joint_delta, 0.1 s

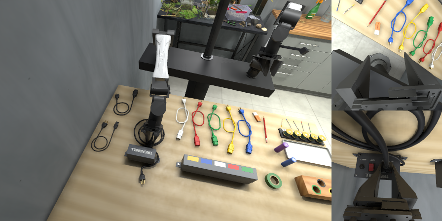R joints 12 55 68 11 100 9, 672 -193 49, 73 -3 -68, 3 100 -1, 24. L joints 21 -48 131 72 99 -119, 248 296 237, 43 0 -90, 60 -74 29, 75. Camera 975 -100 707, -60 -9 -80, -24 97 7

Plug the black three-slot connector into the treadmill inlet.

R500518479488501493490
